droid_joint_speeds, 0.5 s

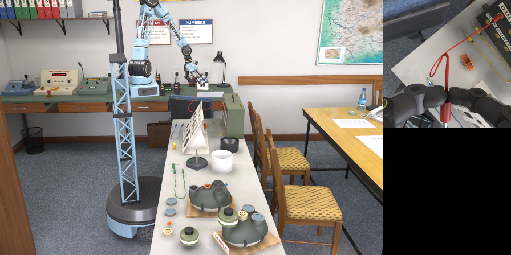R joints -59 17 -41 138 29 19 49, 505 171 363, 21 5 -98, 56 -83 8, 0, tips 0 -13 158, 30 115 165, 0 10 160, -30 114 165. Torso joints 700. Camera -158 -2461 1024, 22 90 -36, 97 -24 -2

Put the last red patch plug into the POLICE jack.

[0.61, 0.08, 0.46, -0.06, -0.16, -0.10, -1.07, 1.00, 0.000, 0.000, 0.000, 0.000, 0.002, -0.001, 0.000, 0.000, 0.000, 0.000, 0.003, -0.001, 0.000]
